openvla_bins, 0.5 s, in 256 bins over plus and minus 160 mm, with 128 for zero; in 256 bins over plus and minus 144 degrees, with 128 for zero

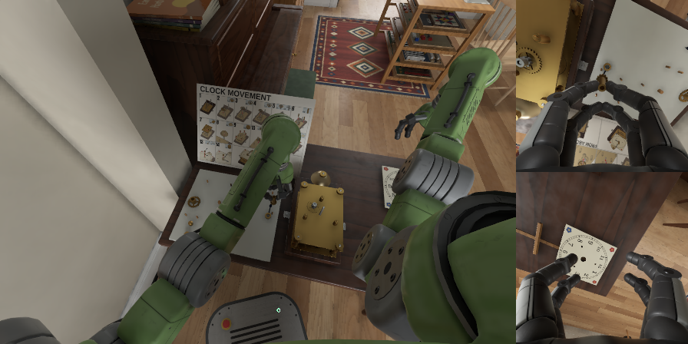R 486 -86 711, 0 57 82, -21 -80 55, 69, tips 18 -43 146, 18 43 147, -18 43 147, -18 -43 147. L 47 61 689, 0 57 82, -99 9 -7, 6, tips 18 11 146, 18 -11 146, -18 -4 146, -18 6 146. Base. Camera 742, 0 -57 -82

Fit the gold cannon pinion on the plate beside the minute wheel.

128 128 128 128 128 128 141 128 128 128 128 128 128 128 128 128 128 128 128 214 118 87 128 135 138 0 128 128 128 128 128 128 128 128 128 128 128 128 128 128 128
